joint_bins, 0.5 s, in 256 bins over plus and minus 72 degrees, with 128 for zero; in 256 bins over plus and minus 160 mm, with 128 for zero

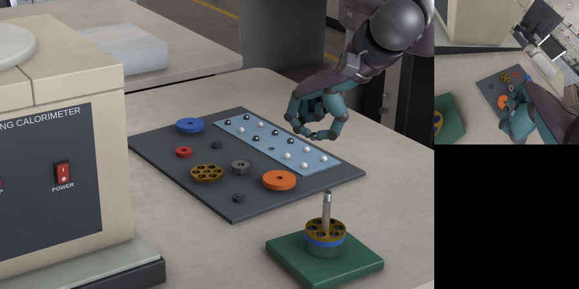R joints -88 64 -56 100 18 48 95, 430 244 138, 0 0 -100, 49 -87 0, 3, tips 18 34 106, 18 58 108, 6 45 63, -10 43 56, -22 42 51. Torso joints 726. Base. Camera 1063 1105 631, -42 -80 -43, -88 47 -1

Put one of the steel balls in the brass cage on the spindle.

147 148 131 65 136 180 163 0 128 128 128 128 128 128 128 128 128 128 128 128 128 128 128 128 128 128 128
